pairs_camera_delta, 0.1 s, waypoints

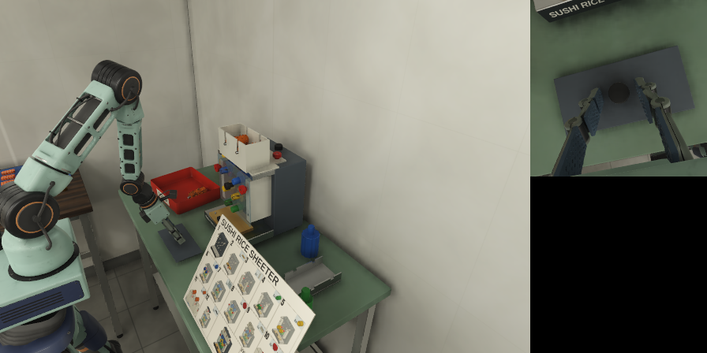R -327 215 1277, 35 70 62, 54 39 -74, 50. Base. Camera 841, 0 -88 -48

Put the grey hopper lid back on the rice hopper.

position x=+0 y=+3 z=+1 rotation rx=+0.4 ry=+0.6 rz=+0.0 | base forward=+0 left=+0 turn_left=+0.0
